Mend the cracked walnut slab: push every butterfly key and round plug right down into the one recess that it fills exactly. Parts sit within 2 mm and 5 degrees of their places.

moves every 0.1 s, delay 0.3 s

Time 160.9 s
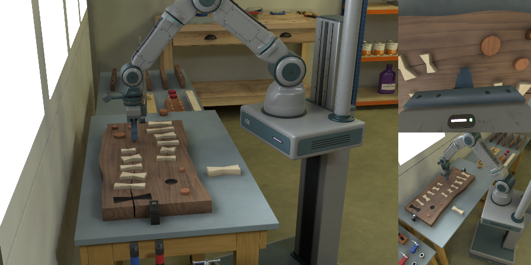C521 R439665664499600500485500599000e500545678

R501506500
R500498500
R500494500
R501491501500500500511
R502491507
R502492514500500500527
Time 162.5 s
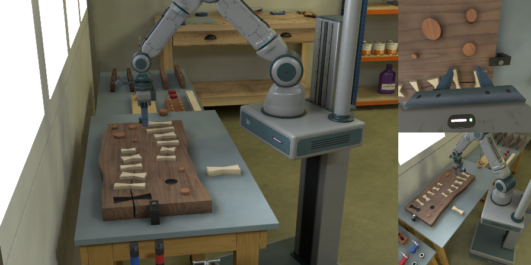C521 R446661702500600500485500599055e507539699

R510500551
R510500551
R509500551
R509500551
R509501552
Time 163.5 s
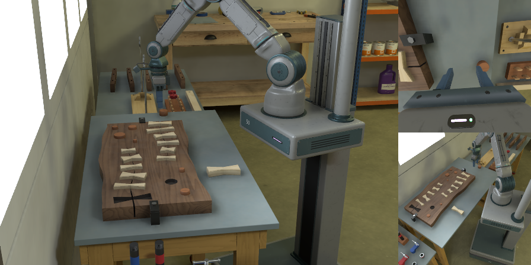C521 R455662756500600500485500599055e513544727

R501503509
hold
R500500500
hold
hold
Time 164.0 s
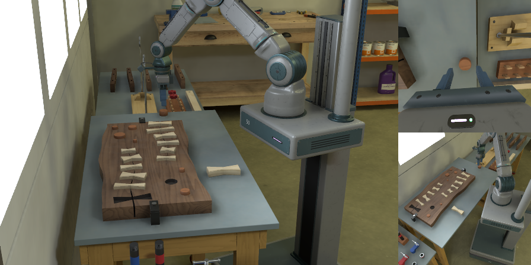C521 R457665766500600500485500599055e514547732

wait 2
R500510500
R500520501
R499523501
R499517500
R500510499
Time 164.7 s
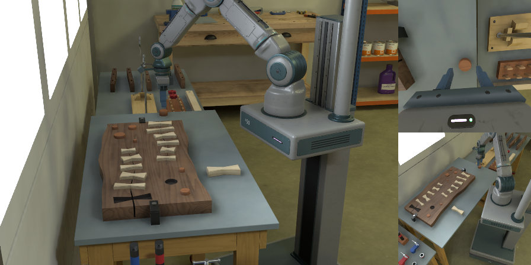C521 R457669766500600500485500599055e512550733

R501505500
hold
hold
R500500499500500500460
R500500499500500500460
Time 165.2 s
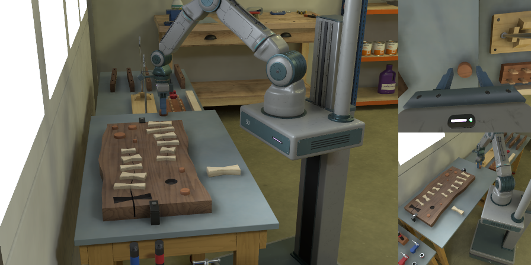C521 R457674766500600500485500599055e510553735

R500500500500500500462
hold
R500499500
R500496500
R500490499
R501480493
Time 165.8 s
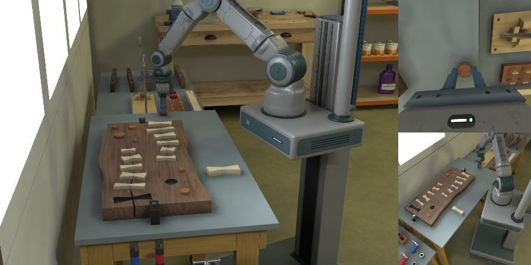C521 R457674766500600500485500599035e510553735

R501471485
R503467471
R504469459
R505477450
R505486446
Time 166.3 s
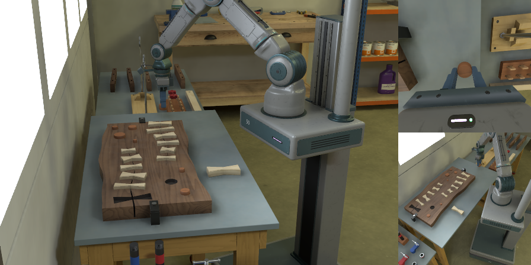C521 R458663759500600500485500599035e514544729

R505494445
R506498445
R506499445
R505500445
R505500445
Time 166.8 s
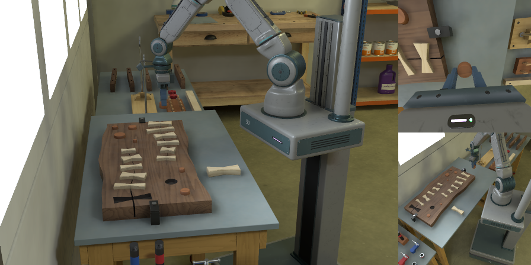C521 R460656731500600500485500599035e518533713

R505500445e503494477
R505500445
R505499446
R505500445
R505500445
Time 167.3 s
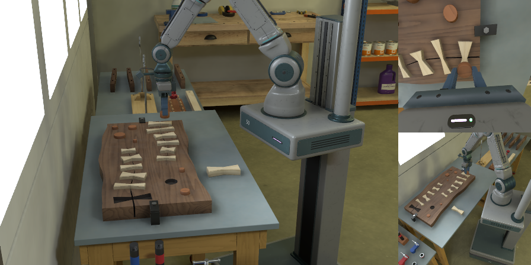C521 R463656702500600500485500599035e519529699

R506500445
R505499446
R505500445
R505500445500500500500
R505500445
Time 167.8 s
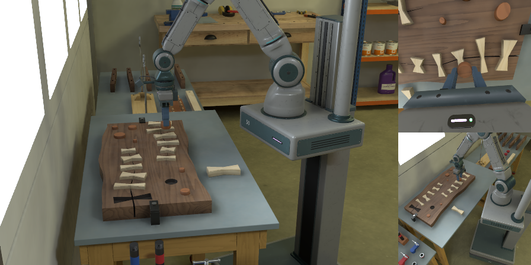C521 R466656673500600500485500599035e519528684

R505500445
R505500445
R505500445
R505500445
R505500446
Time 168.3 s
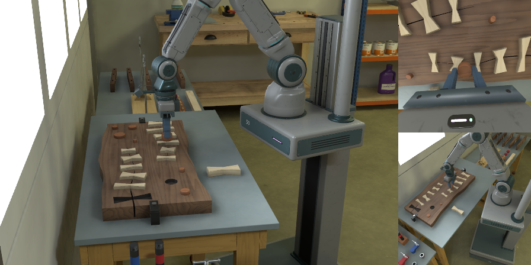C521 R469656644500600500485500599035e519530670

R505500446
R505500445500500501500
R505501445
R505501445
R505503448
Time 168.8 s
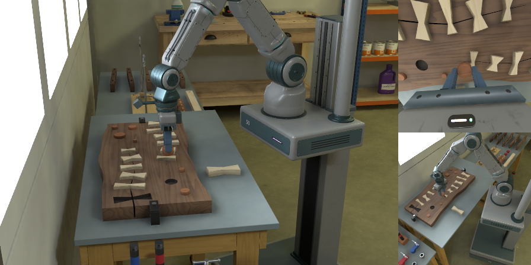C521 R472656615500600500485500599035e520535654

R505505454
R503505466
R501504478
R500502490
hold
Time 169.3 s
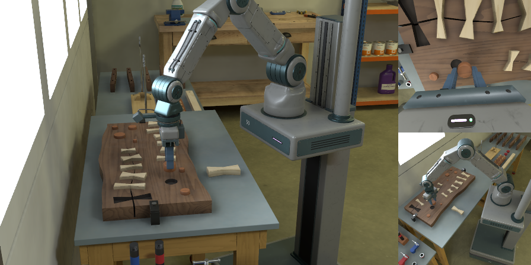C521 R474658590500600500485500599035e520543640

hold
hold
hold
hold
hold
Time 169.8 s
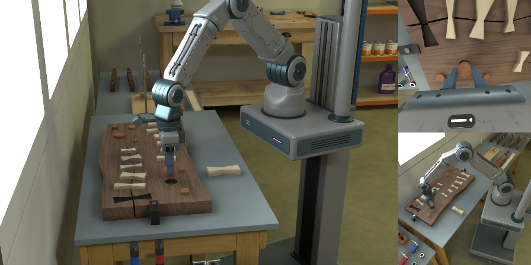C521 R474658587500600500485500599035e520544639

R501501500
R501504500
R502507500
R502509500
R501508500
R501506501
R501506501
R500506500
